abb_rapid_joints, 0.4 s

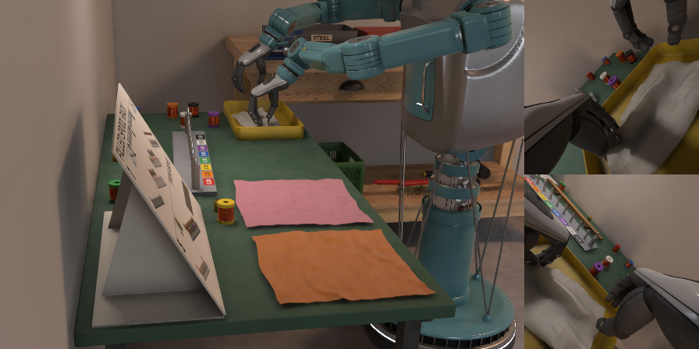R joints 87 58 -84 107 55 -61 49, 571 -263 95, -1 0 -100, 99 14 -1, 31, tips 15 24 124, 21 69 125, 4 70 125. L joints 86 -3 -93 75 39 -74 78, 559 -97 37, 0 0 -100, -99 14 0, 0, tips 15 -41 123, 21 -55 125, 4 -55 125. Torso joints 233. Base. Camera 894 1704 535, -17 -92 -34, -98 17 3
T_ROB_R: MoveAbsJ [87.1,58.3,-83.5,107.4,54.6,-60.7,48.8], vmax, fine, tool0;
T_ROB_R: g_MoveTo 31.0;
T_ROB_R: Set_thumb [15.2,23.7,124.3];
T_ROB_R: Set_index [20.8,69.4,125.0];
T_ROB_R: Set_middle [4.1,70.1,125.2];
T_ROB_L: MoveAbsJ [85.6,-2.6,-93.0,75.3,39.1,-73.9,78.2], vmax, fine, tool0;
T_ROB_L: g_MoveTo 0.0;
T_ROB_L: Set_thumb [15.2,-40.6,122.9];
T_ROB_L: Set_index [21.1,-54.9,124.5];
T_ROB_L: Set_middle [3.7,-55.0,124.9];
Set_torso [232.7];
Set_base [0.0,0.0,0.0];

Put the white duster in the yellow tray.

T_ROB_R: MoveAbsJ [87.0,58.3,-83.6,107.3,54.5,-60.6,48.8], vmax, fine, tool0;
T_ROB_R: g_MoveTo 31.1;
T_ROB_R: Set_thumb [15.3,24.0,124.4];
T_ROB_R: Set_index [20.8,69.5,125.0];
T_ROB_R: Set_middle [4.0,69.5,125.1];
T_ROB_L: MoveAbsJ [86.0,-2.4,-94.4,76.8,39.4,-74.2,80.0], vmax, fine, tool0;
T_ROB_L: g_MoveTo 0.3;
T_ROB_L: Set_thumb [15.5,-45.8,121.1];
T_ROB_L: Set_index [20.7,-50.3,122.7];
T_ROB_L: Set_middle [4.0,-53.3,124.4];
